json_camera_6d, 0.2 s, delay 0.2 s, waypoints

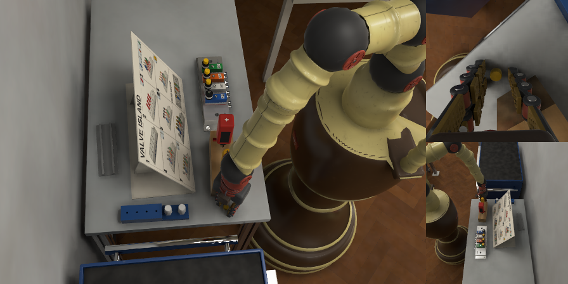R 39 188 1327, -7 46 89, -85 -50 19, 31. Base. Camera 1280, 7 -46 -89
{"arm": {"position": [0.039, 0.188, 1.327], "rotation": [-0.529, 0.736, -0.422, -0.845, -0.499, 0.190], "gripper": 0.031}, "base": [0.000, 0.000, 0.000]}

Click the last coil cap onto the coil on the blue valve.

{"arm": {"position": [0.039, 0.188, 1.326], "rotation": [-0.523, 0.740, -0.422, -0.849, -0.494, 0.185], "gripper": 0.011}, "base": [0.000, 0.000, 0.000]}
